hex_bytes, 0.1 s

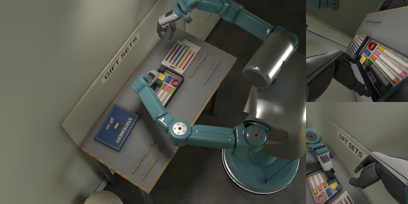R -42 1522 1009, -5 94 -34, -99 0 15, 11, tips 15 28 125, 15 65 125, 7 43 74. L -127 1722 872, -21 97 14, -55 0 -84, 63, tips 15 6 125, 15 -100 125, 6 -44 74. Base. Camera 1799, -6 91 41, 100 7 0

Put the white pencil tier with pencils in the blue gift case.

7C07E083C7F680081AD767FE7BD8017FF84C8018008008008007CE7F17E381D7936538017C28007FF8597FF800800800800800800
